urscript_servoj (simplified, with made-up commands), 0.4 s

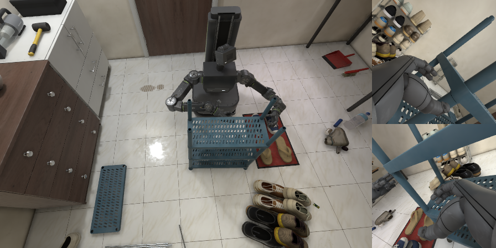R joints 81 40 -76 124 56 -36 114, 440 80 434, -21 90 -38, 98 21 -6, 56, tips 13 5 104, 20 73 105, 5 74 105, -8 34 55, -18 33 50. L joints 8 55 18 115 101 -38 64, 510 298 493, 30 -95 8, -95 -30 2, 55, tips 13 -6 105, 20 -73 105, 5 -73 105, -8 -33 55, -18 -33 50. Torso joints 15. Base. Camera 1128 -231 1559, -49 -3 -87, -1 100 -3
right: servoj([1.4188, 0.6965, -1.3304, 2.1722, 0.9753, -0.6285, 1.9912])
right: rq_move(79)
right: set_thumb([0.013, 0.005, 0.104])
right: set_index([0.020, 0.073, 0.105])
right: set_middle([0.005, 0.074, 0.105])
right: set_ring([-0.008, 0.034, 0.055])
right: set_little([-0.018, 0.033, 0.050])
left: servoj([0.1382, 0.9597, 0.3073, 2.0097, 1.7607, -0.6712, 1.1231])
left: rq_move(82)
left: set_thumb([0.013, -0.006, 0.105])
left: set_index([0.020, -0.073, 0.105])
left: set_middle([0.005, -0.073, 0.105])
left: set_ring([-0.008, -0.033, 0.055])
left: set_little([-0.018, -0.033, 0.050])
set_torso([0.015])
set_base([0.000, 0.000, 0.0000])

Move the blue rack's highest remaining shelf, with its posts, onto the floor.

right: servoj([1.6203, 1.0551, -1.2844, 2.3283, 1.5431, -0.6700, 1.6172])
right: set_index([0.020, 0.074, 0.105])
right: set_little([-0.017, 0.033, 0.050])
left: servoj([0.2987, 0.9689, 0.2129, 1.9190, 1.7998, -0.6672, 1.1547])
left: rq_move(80)
left: set_index([0.019, -0.073, 0.105])
set_torso([0.012])
